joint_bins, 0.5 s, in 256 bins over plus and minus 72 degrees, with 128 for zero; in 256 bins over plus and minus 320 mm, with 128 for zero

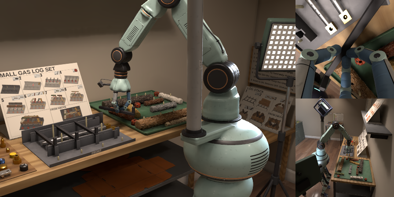R joints -23 28 114 3 34 86, 407 195 100, -2 6 -100, 41 -91 -6, 8, tips 0 -15 146, 7 8 143, -7 8 143. Torso joints 317. Base. Camera -848 1095 636, 73 -62 -30, -64 -77 3

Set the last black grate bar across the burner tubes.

116 135 120 129 126 178 0 128 128 128 128 128 128 128 128 128 128 128 128 128
